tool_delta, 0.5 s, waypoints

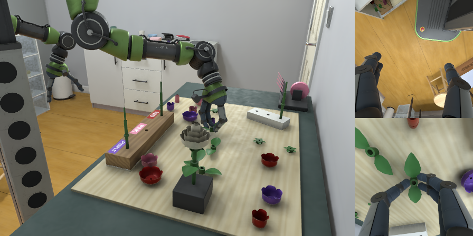R 120 424 854, 0 100 0, -59 0 81, 14, tips 0 -16 145, 12 15 147, -12 15 147. L -507 440 1214, 11 99 10, -76 15 -63, 126, tips 0 75 145, 12 -74 147, -12 -74 147. Base. Camera 1308, 0 42 91, 100 0 0

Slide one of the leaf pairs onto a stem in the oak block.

R569604352500500459486t500503499i500498499m500498499 L500500500 B500500500
